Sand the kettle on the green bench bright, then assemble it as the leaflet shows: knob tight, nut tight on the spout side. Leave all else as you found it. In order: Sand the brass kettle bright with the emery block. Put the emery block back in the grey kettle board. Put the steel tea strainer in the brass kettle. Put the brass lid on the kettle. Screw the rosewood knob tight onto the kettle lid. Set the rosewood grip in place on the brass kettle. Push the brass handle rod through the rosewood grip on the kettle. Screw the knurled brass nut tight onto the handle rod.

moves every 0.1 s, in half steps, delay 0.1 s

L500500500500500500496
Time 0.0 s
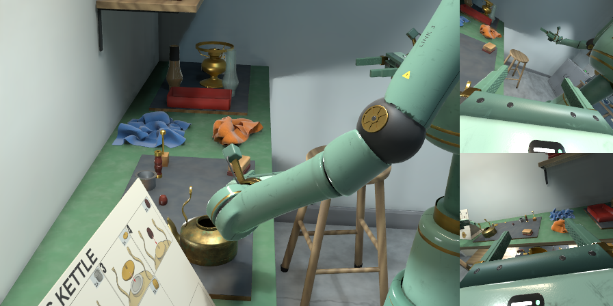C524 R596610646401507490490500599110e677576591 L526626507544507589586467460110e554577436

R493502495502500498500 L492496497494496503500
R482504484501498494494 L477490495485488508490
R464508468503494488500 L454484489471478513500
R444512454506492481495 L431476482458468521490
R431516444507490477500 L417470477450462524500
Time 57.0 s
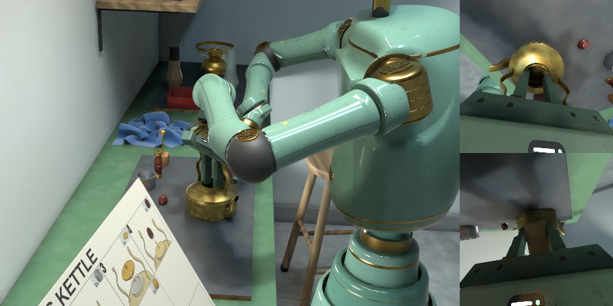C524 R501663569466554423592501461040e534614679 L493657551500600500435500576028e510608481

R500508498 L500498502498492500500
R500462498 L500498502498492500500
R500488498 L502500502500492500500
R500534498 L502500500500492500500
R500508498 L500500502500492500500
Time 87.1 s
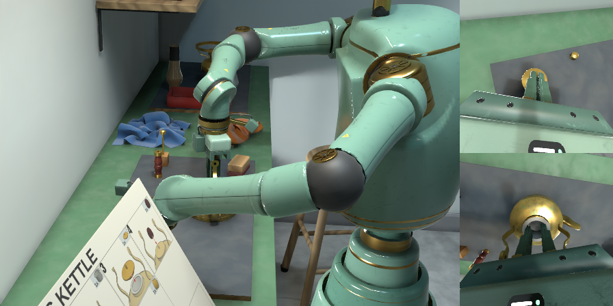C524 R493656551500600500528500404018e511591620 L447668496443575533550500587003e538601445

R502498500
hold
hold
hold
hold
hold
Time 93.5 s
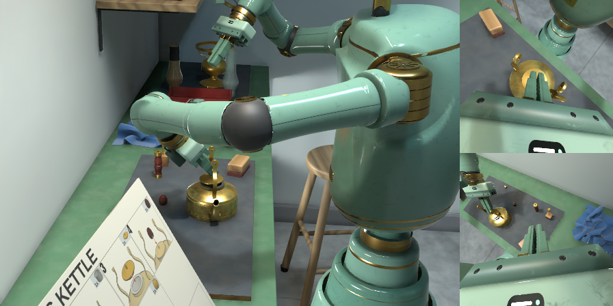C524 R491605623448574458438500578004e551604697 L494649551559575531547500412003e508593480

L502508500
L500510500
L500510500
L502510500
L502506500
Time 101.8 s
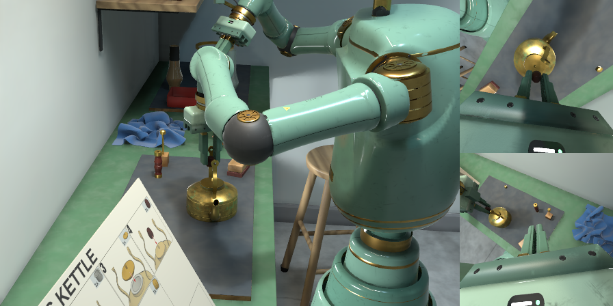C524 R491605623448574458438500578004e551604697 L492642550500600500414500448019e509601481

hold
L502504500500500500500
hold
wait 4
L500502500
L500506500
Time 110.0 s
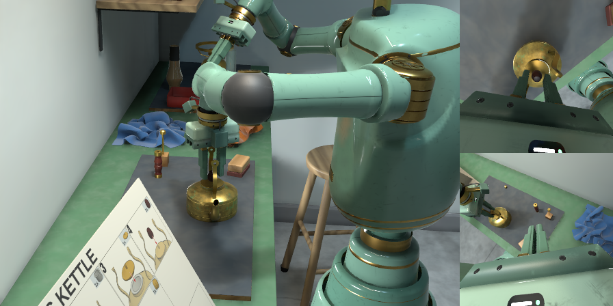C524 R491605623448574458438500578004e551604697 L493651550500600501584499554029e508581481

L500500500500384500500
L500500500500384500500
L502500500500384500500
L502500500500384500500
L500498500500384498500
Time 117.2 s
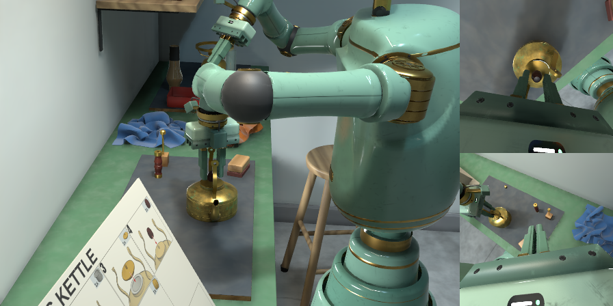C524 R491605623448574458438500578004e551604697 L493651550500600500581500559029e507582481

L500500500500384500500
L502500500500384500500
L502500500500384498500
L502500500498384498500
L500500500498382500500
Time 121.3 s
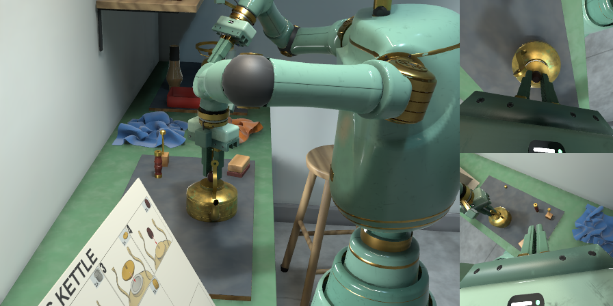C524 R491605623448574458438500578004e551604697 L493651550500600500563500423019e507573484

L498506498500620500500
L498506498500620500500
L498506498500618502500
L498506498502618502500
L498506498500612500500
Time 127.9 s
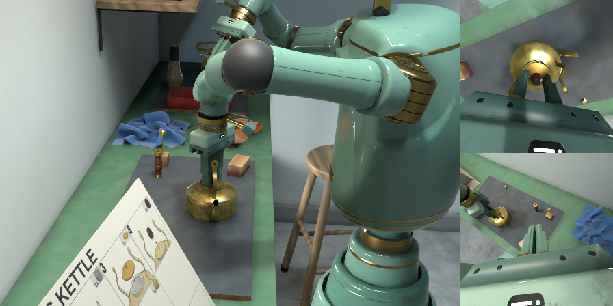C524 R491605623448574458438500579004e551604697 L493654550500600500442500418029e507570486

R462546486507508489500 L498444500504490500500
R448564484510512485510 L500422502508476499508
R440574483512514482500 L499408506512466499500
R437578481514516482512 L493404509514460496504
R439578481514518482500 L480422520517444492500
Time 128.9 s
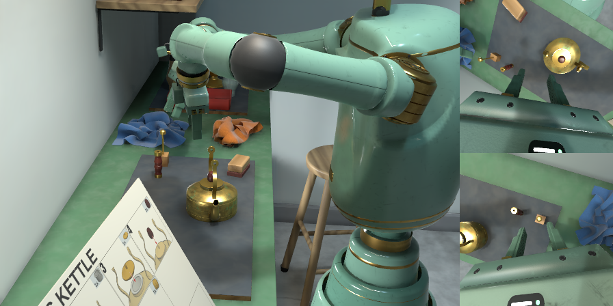C524 R464639615464591482456500590042e529608677 L479628563502594533536530412046e510569480

R492518497 L438530554528418466500
L440530553530422460500
L442532551529422458500
R502498500 L445536549529426456500
L455548542528436461500
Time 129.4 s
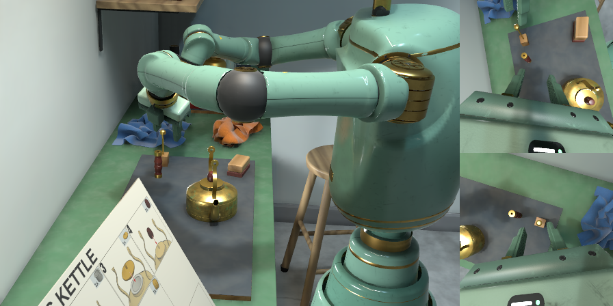C524 R463641614463591482456500590042e529609676 L463636577502582558593519470046e505585487

L463564530522446467500
L480572520517460474500
L495570513512474482500
L502556514507488491500
L502536516502496498500
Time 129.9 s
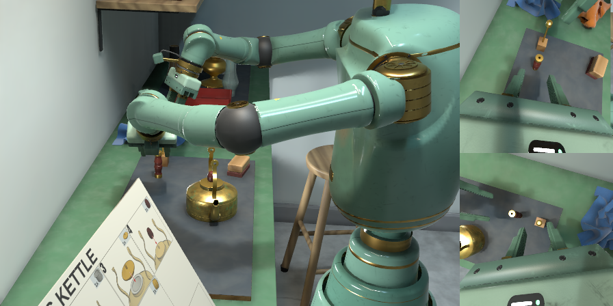C524 R463641614463591482456500590042e529609676 L458652582499573568600499502046e505598490

L501518512
hold
hold
hold
hold
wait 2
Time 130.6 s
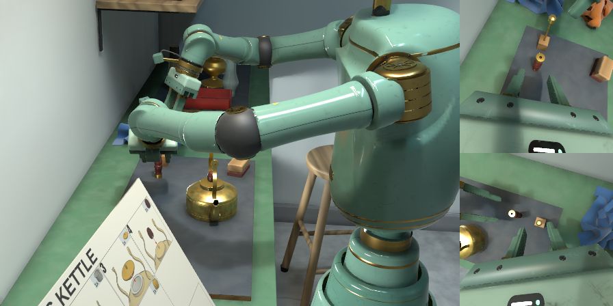C524 R463641614463591482456500590042e529609676 L458656584499573569600499503046e505602493

R498510502500500500491 L501506512500500500493
R492522503500500500485 L501516526500500502487
R490528503 L502524536
R490528501 L502526538502500502500
R492526499 L502524532
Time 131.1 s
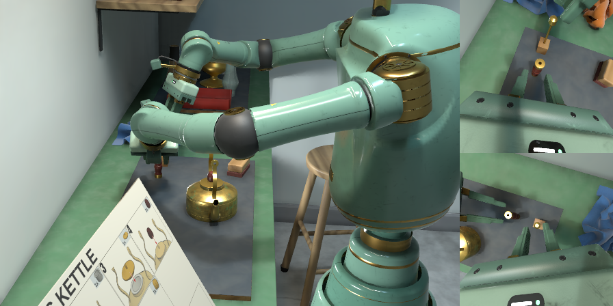C524 R460647615464591482456500590027e530611675 L458660591498572569600500503033e505605499

R494520497 L501522524
R496510496 L500520520
L500516518
L501510510
hold
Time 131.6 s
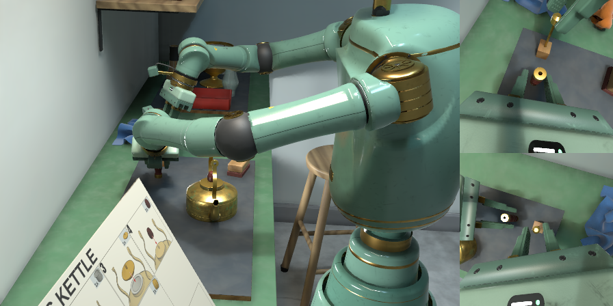C524 R459650614464591482456500590027e530613674 L458665596498572569600500503033e505608505

hold
R502498500500500500473
hold
hold
hold
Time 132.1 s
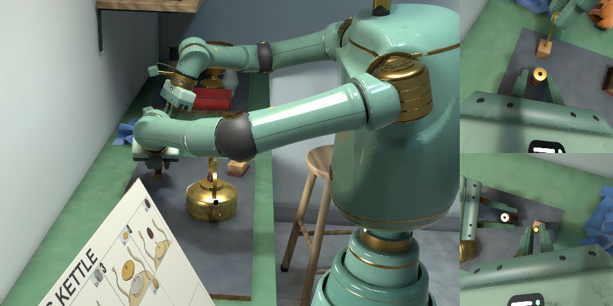C524 R459650615464591482456500590014e530613674 L458665596498572569600500503033e505608505

L502498500500500500467
hold
hold
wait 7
L500484500
L502468498500496496500e493474491
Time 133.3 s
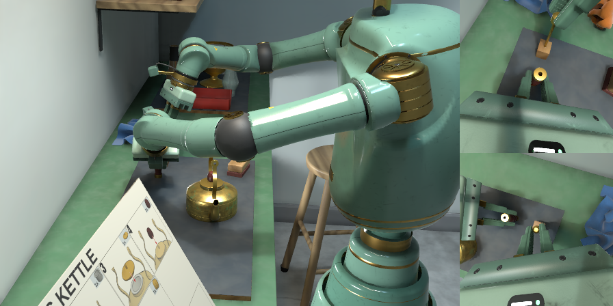C524 R459650615464591482456500590014e530613674 L458665596498572569600500503019e505608505

L509458489500482484500
L519454476502466468500
L530452462504450451500
L537452455505438439500
L539450451504432433500
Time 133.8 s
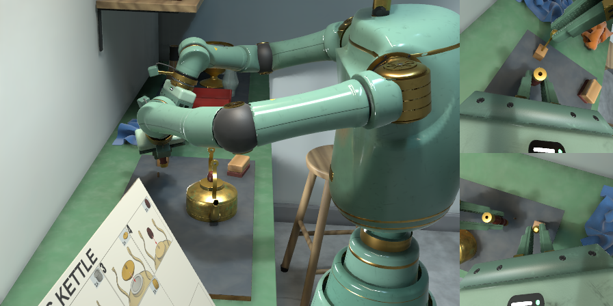C524 R459650614464591482456500590014e530613674 L463654590497571570591473532019e505598491

L539450451504430431500
L541452451504430431500
L541452451504432431500
L538450449506430431500
L539452451506430431500e530456442
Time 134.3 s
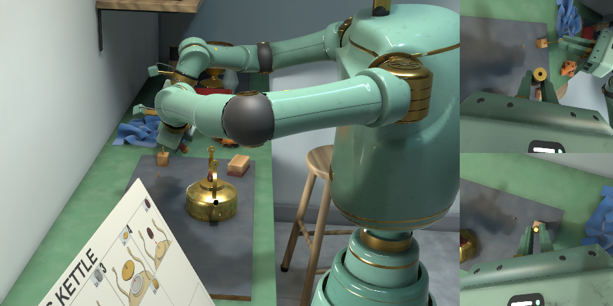C524 R459650615464591482456500590014e530613674 L473640577495571571521432570019e511587474

L541452451506432431500
L541452451506432431500
L539452451506432431500
L539452451506432431500
L537456453506432431500
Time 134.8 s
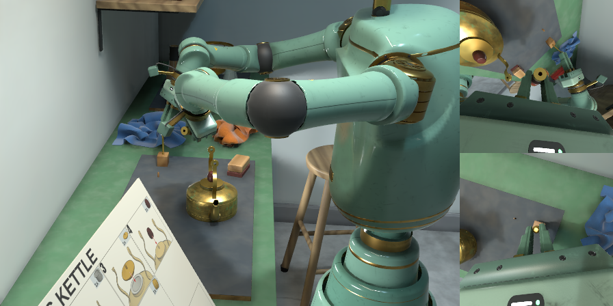C524 R459650614464591482456500590014e530613674 L483628563493570571435443550019e521577459

L535464456506432431500
L532486460506436435500
L526512467507442441500
L516538480505458457500e515508486
L507554493503476475500e502512496
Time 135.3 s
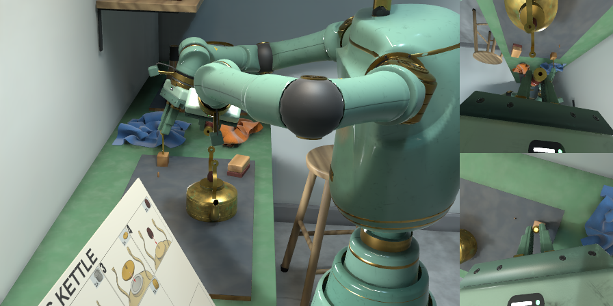C524 R459650614464591482456500590014e530613674 L492625553492569572400492497019e530576451

L502552500501490490500
L500538500
L500518500
L502506498500500500500
hold
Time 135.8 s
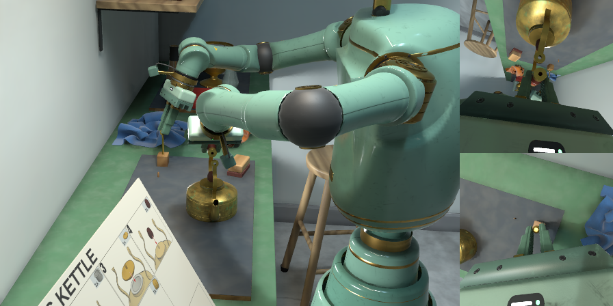C524 R459650614464591482456500590014e530613674 L492635553492569572401500490019e529579451

hold
hold
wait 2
R500484500 L506494499492500499500
R500468500 L510490499484500498500
R502452502 L510496499482500498500
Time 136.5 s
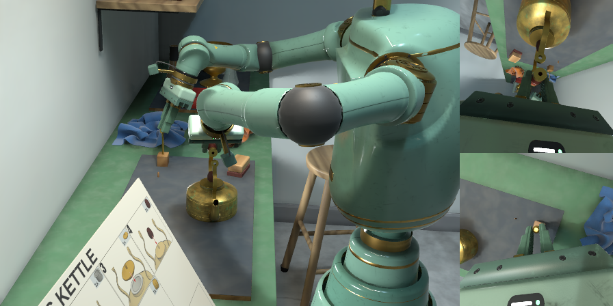C524 R459646614464591482456500590014e529611675 L493634552493573567401500489019e528576452

R504448500498502498500 L506504499484500498500
R507460493488516487500 L502510498490500499500
R516476486475534473500 L500510498
R526490479463550460500 L500506500
R531500474454558453500 L500502502
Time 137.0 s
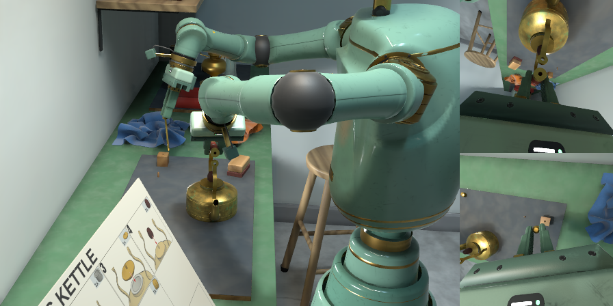C524 R462638612473593475474518595014e527607674 L493636552493579561401500489019e526573455

R531504472452562451500 L500500504
R529502472454564449500 L501498506
R531502472459562442500e512552480 L501498506
R533502472465556438500
R531502474472552431500 L502502502
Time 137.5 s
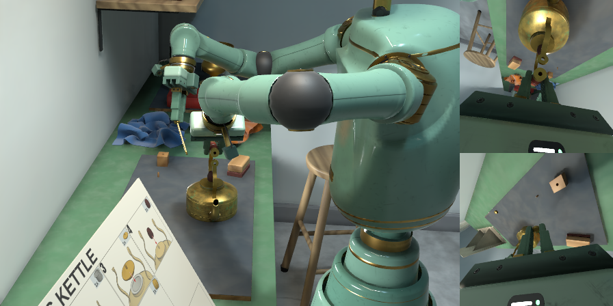C524 R471639604498583444552549570014e530621669 L493636553493579561401500489019e525574455

R531500476475550424500 L502506502504500500500
R531498474477548422500 L500510502510500501500
R531498474479548422500 L500512500514500502500
R531498476485542419500e510538467 L502512498514500502500
R532498478490536415500 L502510500514500500500
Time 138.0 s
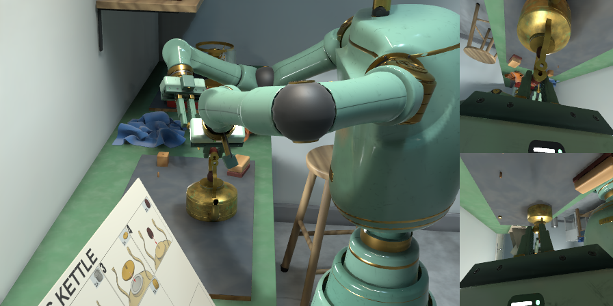C524 R478639598519563425595508531014e531628663 L493638553493574567401500489019e526577454

R532498478496528412500 L500508500510500501500
R532498478500522409500
R530496478501520407500 L500502500
R526494481502520411500 L502500500
R520496482500516430500
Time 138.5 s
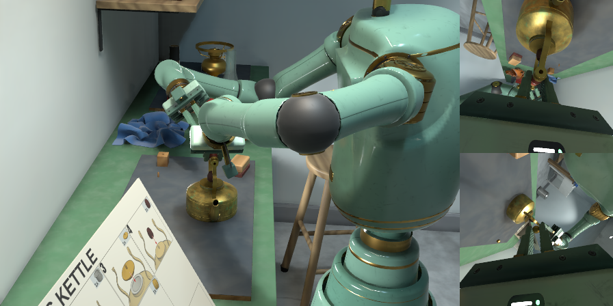C524 R486638593542534416573432509014e532634655 L493640553492570571401500490019e528581451

R516496482500510452500e514526468
R512498479501504474500e509518473
R507500477
R504500485
hold
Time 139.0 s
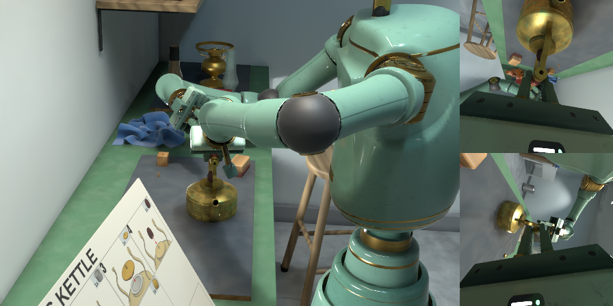C524 R489638587545520413549413505014e534640647 L493640553492570571401500490019e528581451

R502498500
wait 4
R500500498498502500500
R499502494
R501504492498504500500
R503504490
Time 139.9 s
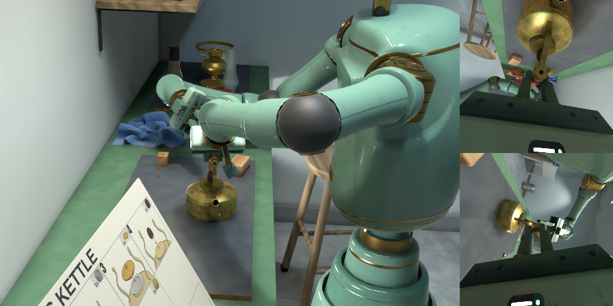C524 R489638586544520413549413505014e535641646 L493640553492570571401500489019e528581451

R503502490
R503498488
R503498488
R503498490
R501500490
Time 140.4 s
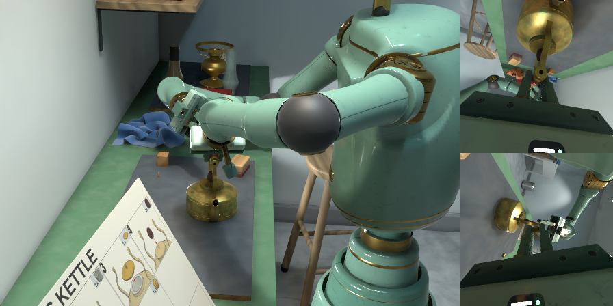C524 R490639583543519412549413505014e536642644 L493640553492570571401500490019e528581451

R501500490
R503498490
R503498488
R500500502
L500498502
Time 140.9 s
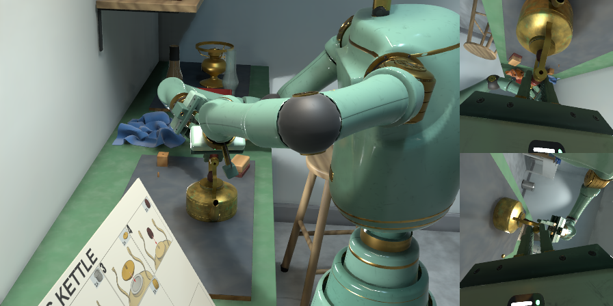C524 R490639582544519412549413505014e535642644 L493640552492570571401500489019e528581451

hold
hold
R502498500 L502500500
hold
hold
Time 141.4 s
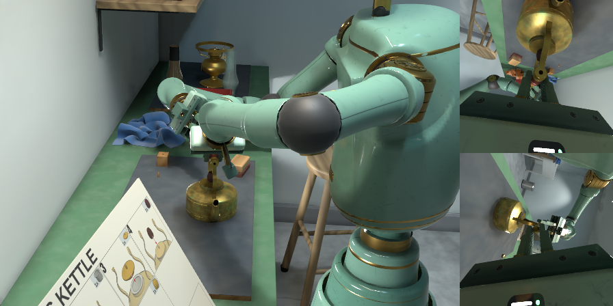C524 R490639582543519412549413505014e536642644 L493640552492570571401500490019e528581451

R502498498 L500498500
R502498496
hold
L502496500
hold
L502498500
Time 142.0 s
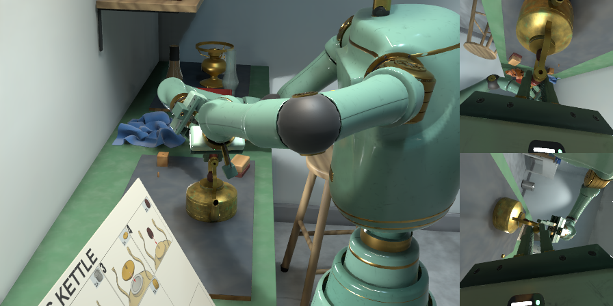C524 R490639581543519412549413505014e536642643 L493640552492570571401500490019e528581451

L504498502
L504500502
hold
L502500500
L500502500
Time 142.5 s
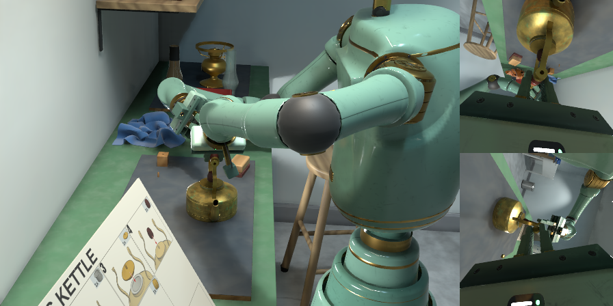C524 R490639581543519412549413505014e536642643 L493640553492570571401500489019e528581451

hold
L500500498
L498498498
hold
L500496500
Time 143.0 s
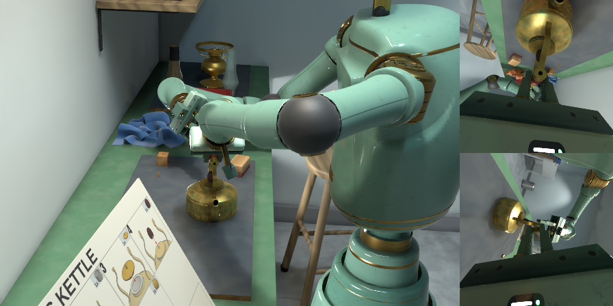C524 R490639581543519412549413505014e536642643 L493640552492570571401500490019e528581451

hold
L502496500
L504498502
hold
L502500500
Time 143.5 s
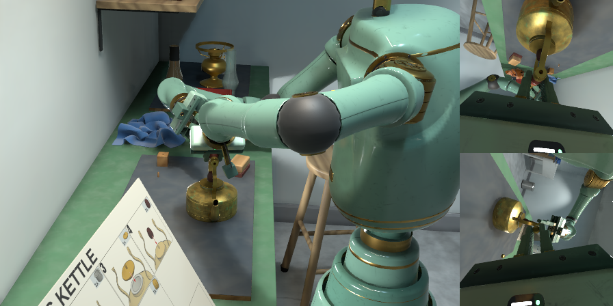C524 R490639581543519412549413505014e536642643 L493640552492570571401500489019e528581451

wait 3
R502500498
R502500496
R501500492
R503498490
R503498490
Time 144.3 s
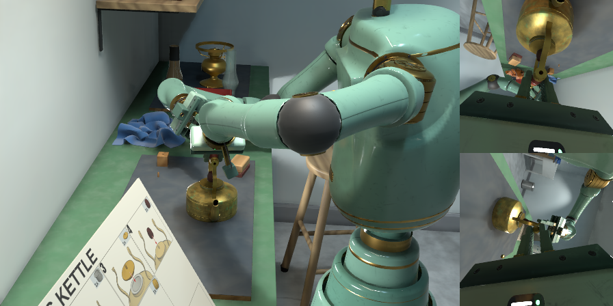C524 R490639580543519412549413505014e536642642 L493640552492570571401500489019e528581451

R503498490
R503500488
R503500488
R503500490
R503498490
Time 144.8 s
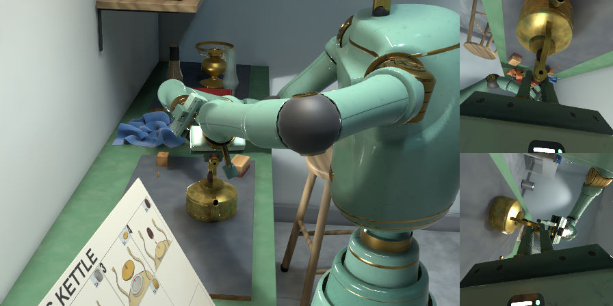C524 R490639577543519412549413505014e536643640 L493640552492570571401500490019e528581451

R503498488
R503498488
R503500490
R501500490
R503498490
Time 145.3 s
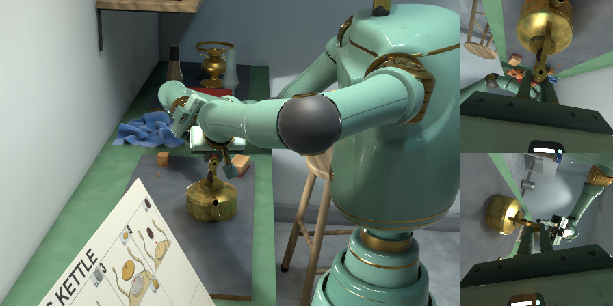C524 R491639574543519412549413505014e536643639 L493640552492570571401500490019e528581451

R503498488
R503498488
R501500490
R503500490
R503498490
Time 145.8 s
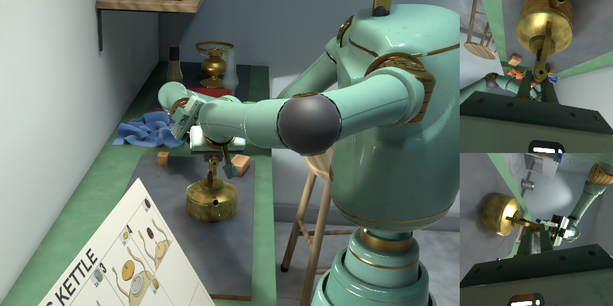C524 R491639571543519412549413505014e536643637 L493640552492570571401500489019e528581451

R503498490
R503498488
R503500488
R503500490
R503500490
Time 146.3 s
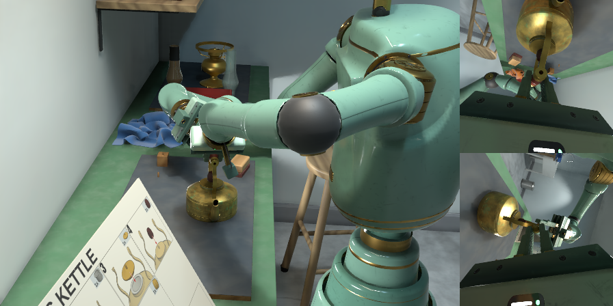C524 R491639568543519412549413505014e536644635 L493640552492570571401500490019e528581451

R503498490
R503498488
R503500488
R503500490
R501500490
